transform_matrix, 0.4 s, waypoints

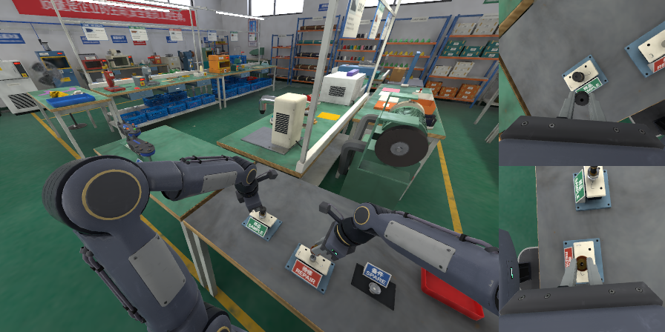R 438 82 122, 0 41 -91, 100 0 0, 18. L 432 323 166, 37 2 -93, -58 -77 -25, 24. Base. Camera 42 55 666, 66 50 -57, 61 -79 0
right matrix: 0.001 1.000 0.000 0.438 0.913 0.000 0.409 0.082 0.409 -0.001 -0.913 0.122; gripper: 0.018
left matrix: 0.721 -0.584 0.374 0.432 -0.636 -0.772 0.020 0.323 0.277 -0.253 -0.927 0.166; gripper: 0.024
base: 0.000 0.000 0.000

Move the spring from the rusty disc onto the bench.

right matrix: 0.001 1.000 0.000 0.438 0.913 -0.001 0.409 0.082 0.409 -0.001 -0.913 0.111; gripper: 0.010
left matrix: 0.721 -0.584 0.374 0.432 -0.636 -0.772 0.020 0.323 0.277 -0.252 -0.927 0.166; gripper: 0.017
